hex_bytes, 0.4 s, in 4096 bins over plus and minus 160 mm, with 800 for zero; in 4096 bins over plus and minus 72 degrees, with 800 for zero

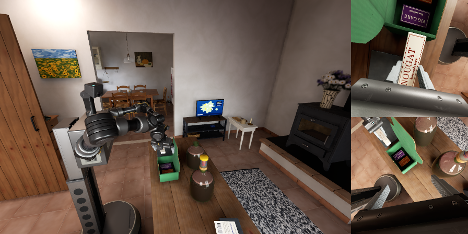R -72 545 801, 12 88 45, 97 0 -25, 110. L -131 814 1239, 5 98 -20, -98 0 -21, 41. Base. Camera 930, 0 37 93, 100 0 0

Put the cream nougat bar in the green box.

800800800800800800000DB37E59677F97FC80CA3B800800800
